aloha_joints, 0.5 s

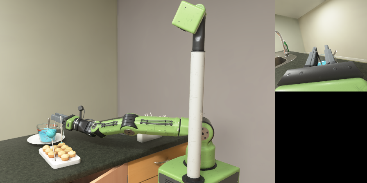R joints -41 85 -44 40 15 -40 -130, 705 377 149, 82 53 23, 54 -84 3, 26. Torso joints 183. Camera -702 1020 527, 74 -65 -16, -66 -75 1
[-0.712, 1.477, -0.762, 0.701, 0.261, -0.697, -2.265, 0.27, 0.183]

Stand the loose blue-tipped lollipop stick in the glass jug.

[-0.709, 1.478, -0.764, 0.692, 0.257, -0.691, -2.266, 0.28, 0.183]
